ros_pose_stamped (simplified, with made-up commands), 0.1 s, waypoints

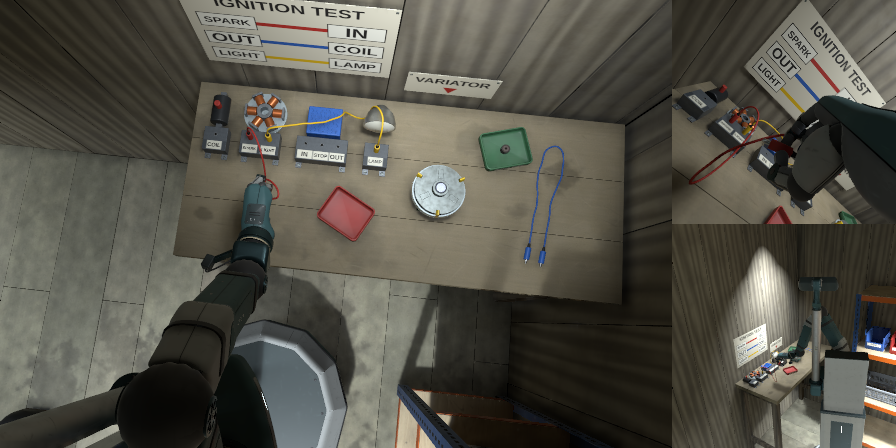R 243 490 165, 17 34 -93, 30 88 37, 0, tips 18 35 105, 19 56 107, 6 45 63. Base. Camera 330 216 1222, 4 17 -98, 97 -25 -1
pose: {position: {x: 0.2432, y: 0.4900, z: 0.1646}, orientation: {x: 0.168, y: 0.967, z: 0.183, w: 0.057}}
gripper: {position: 0.0000}
thumb: {thumb_x: 0.0182, thumb_y: 0.0354, thumb_z: 0.1051}
index: {index_x: 0.0187, index_y: 0.0559, index_z: 0.1068}
middle: {middle_x: 0.0063, middle_y: 0.0445, middle_z: 0.0626}
base: {forward: 0.0000, left: 0.0000, turn_left: 0.000}

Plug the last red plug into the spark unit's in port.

pose: {position: {x: 0.2996, y: 0.5251, z: 0.1698}, orientation: {x: 0.035, y: 0.953, z: 0.182, w: 0.241}}
thumb: {thumb_x: 0.0214, thumb_y: 0.0606, thumb_z: 0.0890}
index: {index_x: 0.0237, index_y: 0.0329, index_z: 0.0897}
middle: {middle_x: 0.0063, middle_y: 0.0446, middle_z: 0.0625}
